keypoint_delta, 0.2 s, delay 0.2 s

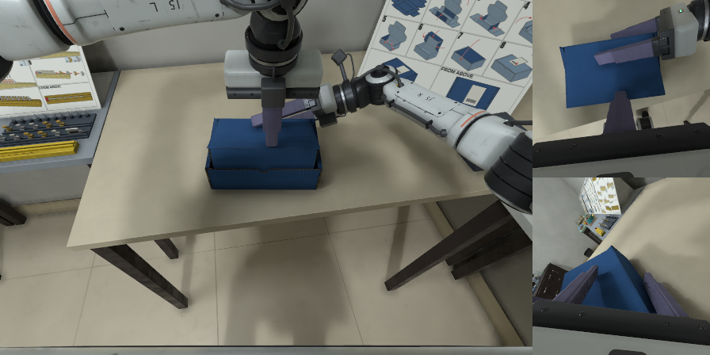R -2 424 463, -91 41 0, 34 75 57, 94. L 10 350 347, 1 99 12, 100 0 -1, 0. Base. Head 0 54. Camera 1296, 0 81 59, 100 0 0

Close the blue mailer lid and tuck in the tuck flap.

R498495504498499494507511505 L500544504500501493500501493 B500500500
